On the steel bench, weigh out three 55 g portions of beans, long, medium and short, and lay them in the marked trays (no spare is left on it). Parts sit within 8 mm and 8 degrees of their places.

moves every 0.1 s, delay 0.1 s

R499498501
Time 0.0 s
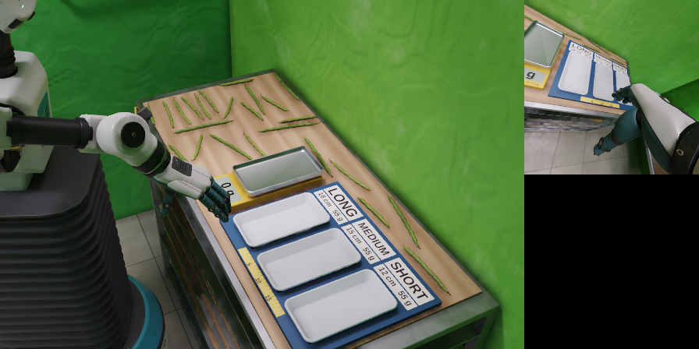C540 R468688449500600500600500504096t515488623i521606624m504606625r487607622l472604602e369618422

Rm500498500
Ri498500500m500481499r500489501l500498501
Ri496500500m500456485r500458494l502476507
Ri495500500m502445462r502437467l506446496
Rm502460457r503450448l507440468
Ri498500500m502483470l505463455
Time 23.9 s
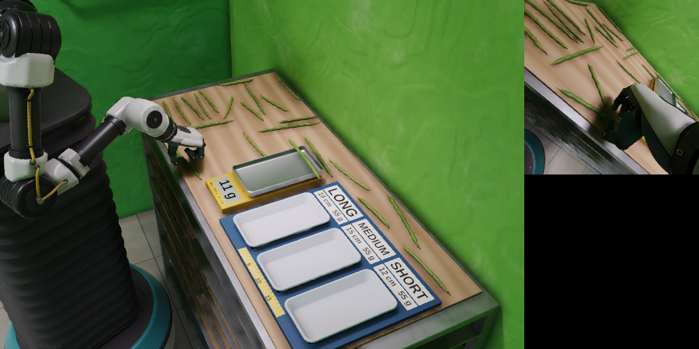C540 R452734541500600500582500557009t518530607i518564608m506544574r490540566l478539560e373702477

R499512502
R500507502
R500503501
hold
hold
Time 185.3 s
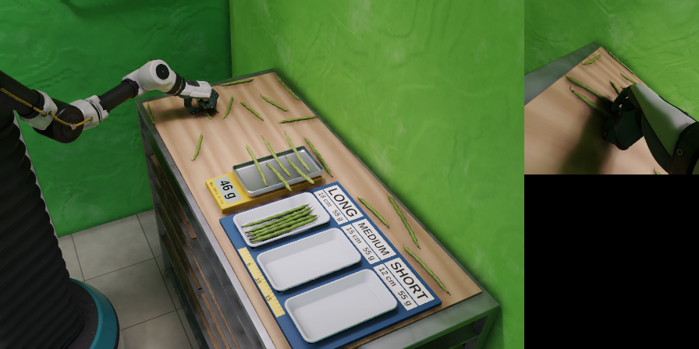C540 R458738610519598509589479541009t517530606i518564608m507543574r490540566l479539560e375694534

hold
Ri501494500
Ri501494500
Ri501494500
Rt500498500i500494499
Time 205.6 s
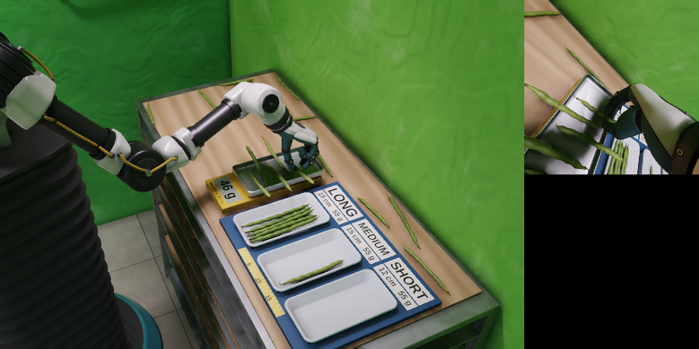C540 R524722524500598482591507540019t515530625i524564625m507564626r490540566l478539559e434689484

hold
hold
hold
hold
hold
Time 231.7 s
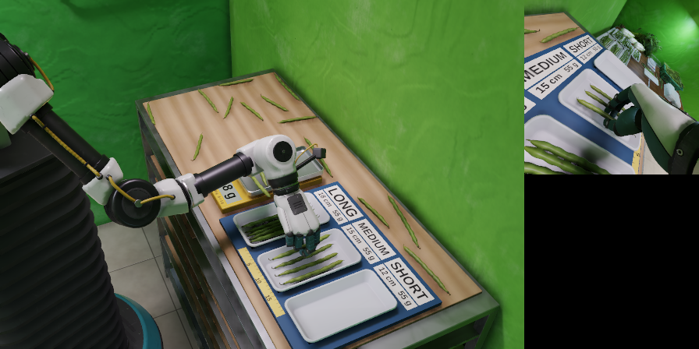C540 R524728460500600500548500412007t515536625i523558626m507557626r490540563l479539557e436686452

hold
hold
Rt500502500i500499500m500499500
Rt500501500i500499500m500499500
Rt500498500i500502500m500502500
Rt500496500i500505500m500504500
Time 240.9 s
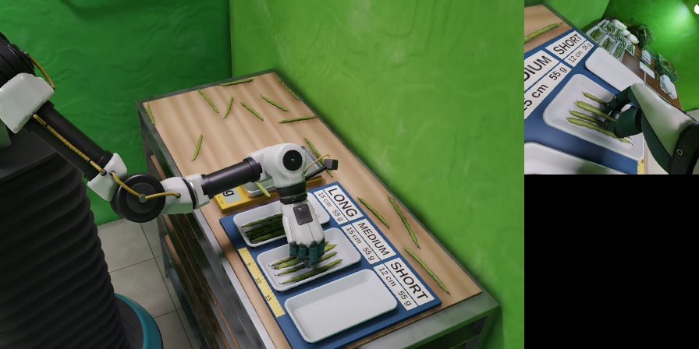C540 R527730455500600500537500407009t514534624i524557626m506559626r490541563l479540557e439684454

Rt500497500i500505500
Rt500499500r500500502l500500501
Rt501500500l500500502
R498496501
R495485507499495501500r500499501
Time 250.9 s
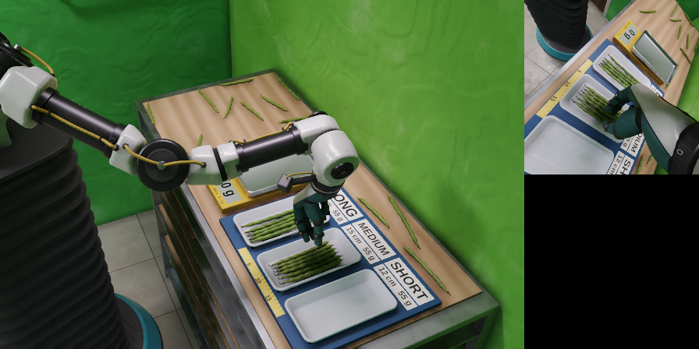C540 R528712452517592463456540580016t515531625i524562625m506562626r490540566l479539559e455661451

Rt500499500i500502501m500499499
Rt500490502i500513503m499493494
Rt500475502i497528502m499482476
Rt500466500i493535498m500483461
Rt501468496i494529495m501491464
Ri495516496m501500476
Rt500491497m500500489
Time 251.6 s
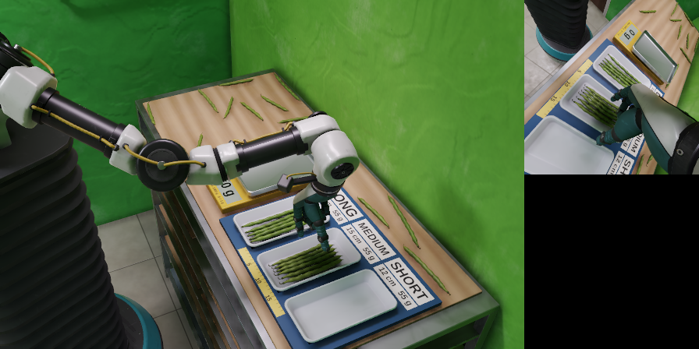C540 R528712452517592463456540580059t515497626i518599626m506543586r490540566l479539559e455661451

Rm500500495
Ri499500500m500500497
Rt500499500 B503501504
B511505516
B522511532
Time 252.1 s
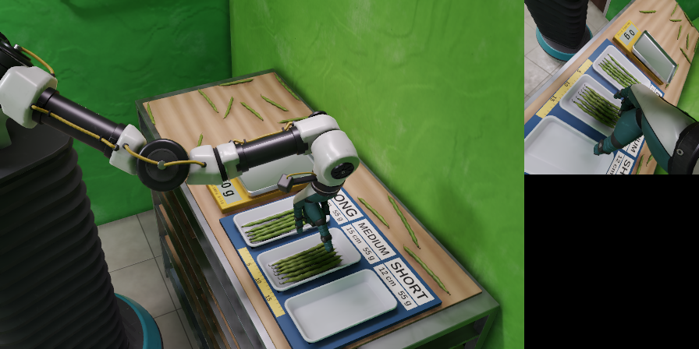C540 R528712453517592464456540580072t515488623i515606624m506544574r490540566l479539559e455660452

B531515546
B536518554
B537519556
B534517550
B526513539
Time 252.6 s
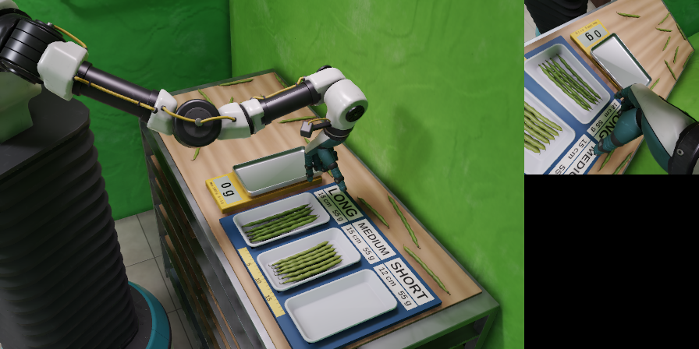C540 R539712503522592467443540571072t515488623i515606624m506544574r490540566l479539559e467661488

B515508524
hold
hold
hold
hold
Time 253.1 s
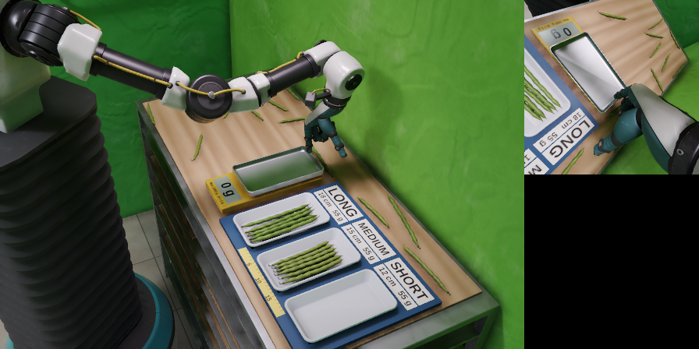C540 R541712525525591469437540567072t515488623i515606624m506544574r490540566l479539559e470660504

hold
hold
hold
hold
hold
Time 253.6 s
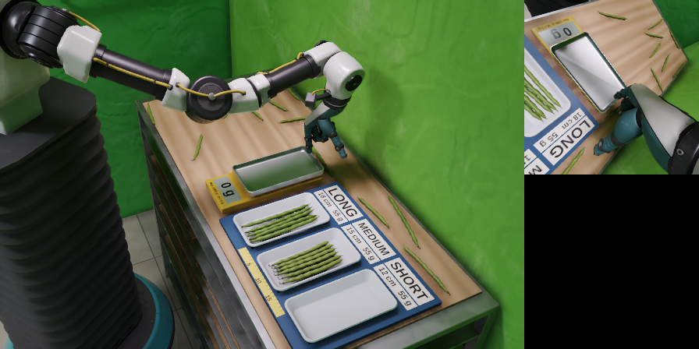C540 R541712525525591468437540567072t515488623i515606624m506544574r490540566l479539559e470661505

R492501516503508500500t500514502i500491502
R488504534505515501500t500516500i500489502
R485505543506519501500t500514498i500487500
R485505546507521500500t500509493i500489494
R484507546507521499500t501511485i500489488
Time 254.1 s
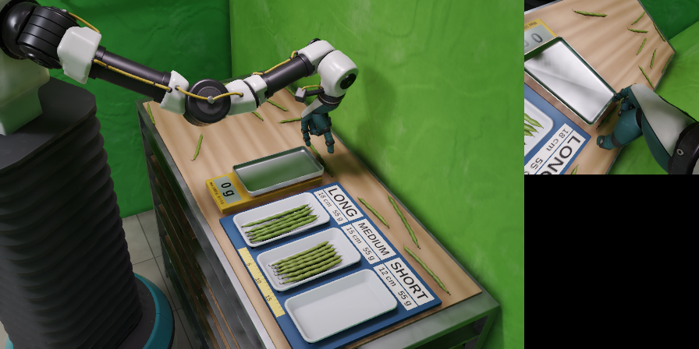C540 R537714537519594470451535579050t515503623i515593626m506544574r490540566l479539559e469664507

R484507544507521499500t501510485i501488483
R484507545507522499500t501511489i501490488
R485506545507522498500t500511495i501490494
R484506546507522497500t501512499i501491499
R484507546507522496500t500502500i500499500r500500499
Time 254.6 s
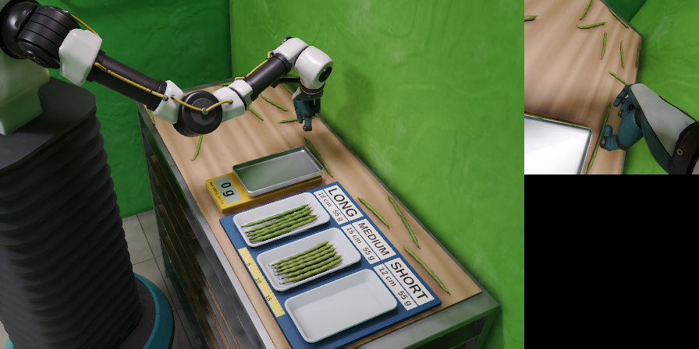C540 R528719564509597477491524597021t517522606i517573608m506544574r490540566l479539559e461675511

R484507546506522496500t500498500i500501500m500500498r500500498l500500499
R484507546506522495500t501503500i501495500m500500501r501500500l500500501
R484506546505522495500t500502500i500495500m500500501r500500501l500500501
R484507545505522495500t500503500i500495500r500500501
R484506545504522494500t500503500i500497500
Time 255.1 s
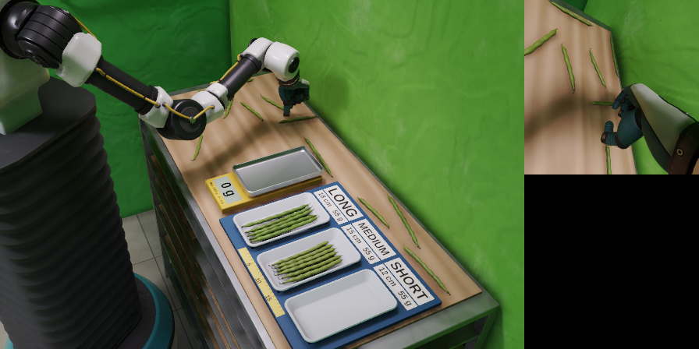C540 R521724588508598484529513595014t517526607i517567608m506544574r490540566l479539560e451685522

R484507545503522493500
R485508544503521493500t500499500i500499500l500500499
R486509541502519494500t500499499i500498499m500500498r500500499l500500498
R489511530501515495500t500501500i500499500m500500501r499500500l501500500
R493513518501509496500t500501499i500498499m500500499r500500499l501500500
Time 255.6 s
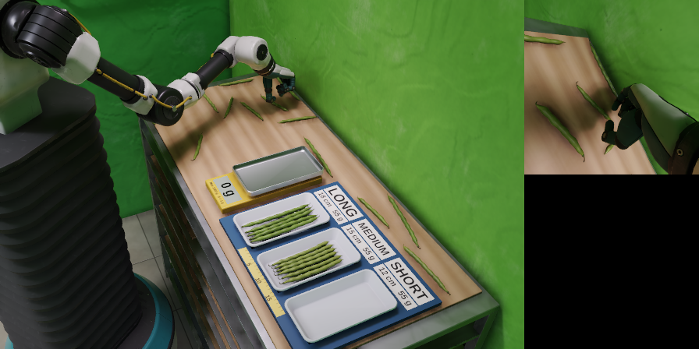C540 R512729614513598486566502575012t517528606i518564607m506544573r490540566l478539559e434686547

R496509507501504498500t500501500i500499500m500500499r500500498l500500499
Ri500501500m500500501r500500501l500500501
Rm500500501r500500501l500500501
hold
hold
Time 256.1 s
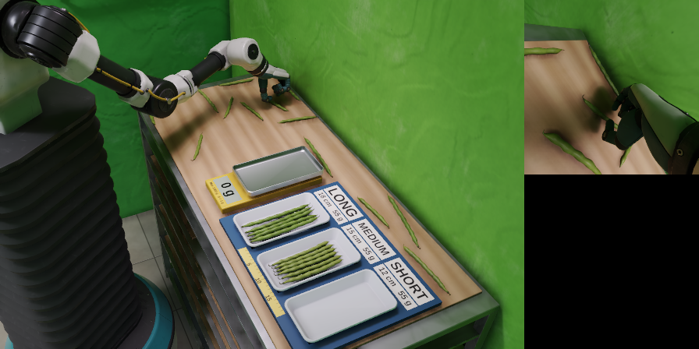C540 R511733617515598486571500571010t517529606i518565608m506543574r490540566l479539560e432686549

hold
R499498500
R500498500
hold
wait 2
R499505499
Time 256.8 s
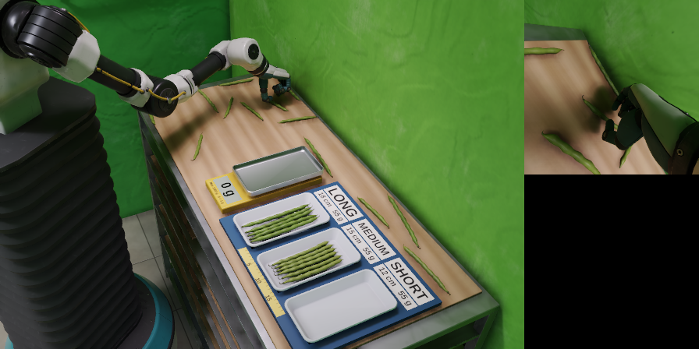C540 R512733617514598486571500571010t517529606i518565608m506543574r490540566l479539560e433686549

R500512498
R500513499
R499509499
R498504500
hold
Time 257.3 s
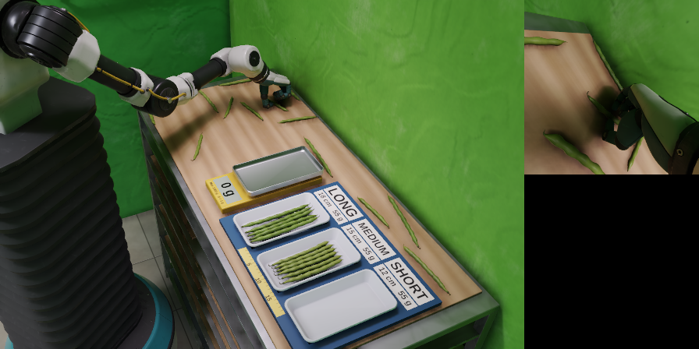C540 R512739616514598486571500571010t517529606i518565607m506543574r490540566l479539560e433686549

hold
hold
Rt500505500i500496500
hold
Ri500496500
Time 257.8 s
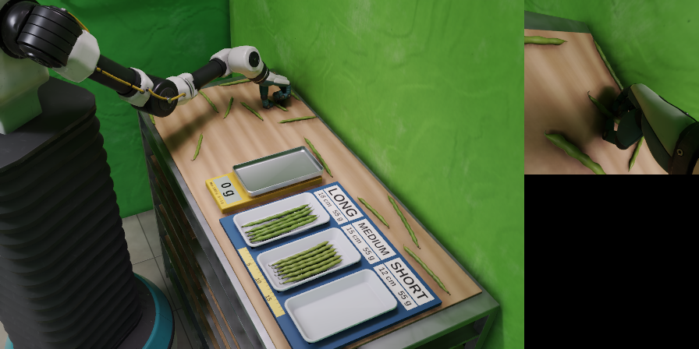C540 R512739617514598486571500571007t517531606i518563607m506543574r490540566l479539560e433686549

Ri500496500
Rt500501500i500496500
Rt500501500i500496500
Rt500502500i500496500
Rt500503500i500496500
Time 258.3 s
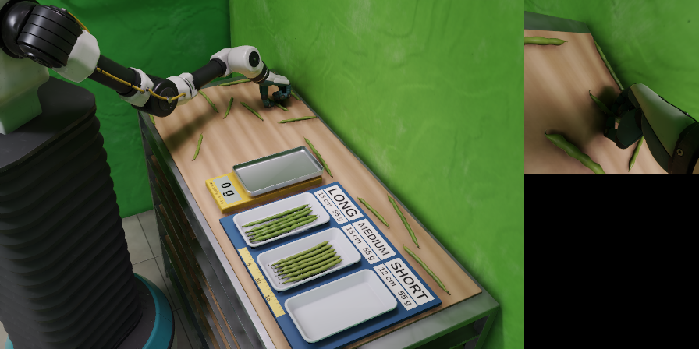C540 R512739617514598486571500571001t517535606i518558607m506543574r490540566l479539560e432686549

Ri500496500
Rt500500499i500499499l500500499
Rt501501498i501498498m500500497r500500497l500500497
Rl501500497
R499497499t501503499i501497499m500500497r500500497
